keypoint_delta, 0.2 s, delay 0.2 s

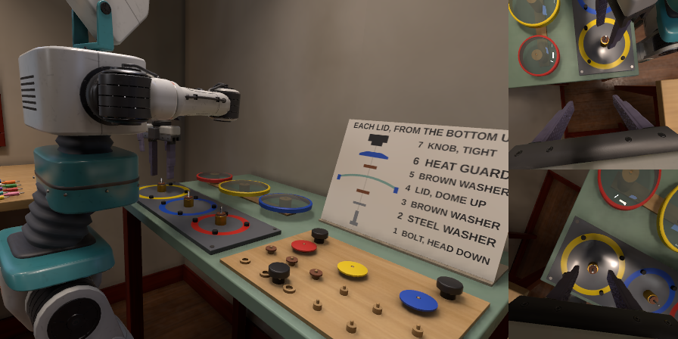R -307 242 1080, 0 100 1, 85 1 -52, 68. L -387 181 1268, 11 98 -14, -74 -1 -67, 94. Base. Camera 308, 1 19 98, 100 -4 0

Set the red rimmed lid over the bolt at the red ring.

R539463517475498495523501518 L593512519506501510495498494 B500500500
